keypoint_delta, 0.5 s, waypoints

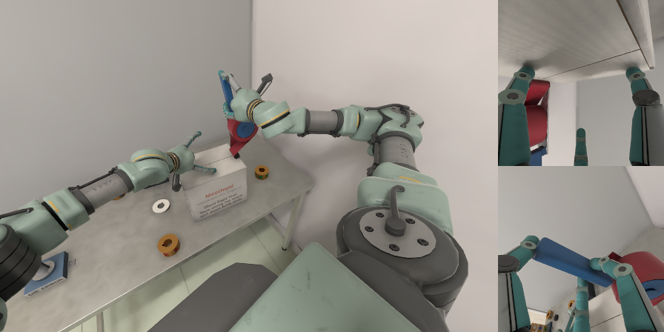R -58 256 588, -50 15 85, 28 96 0, 65, tips 0 -76 146, 11 18 147, -20 15 149. L -194 451 532, 22 54 81, -91 42 -4, 142, tips 0 81 148, 72 -41 146, -71 -41 147. Base. Head -41 43. Camera 1483, 0 69 73, 100 0 0

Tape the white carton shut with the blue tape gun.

R457513475514511506518477514t500516504i473481481m537488478 L497508500504504498502499499t500505498i504503499 B500500500
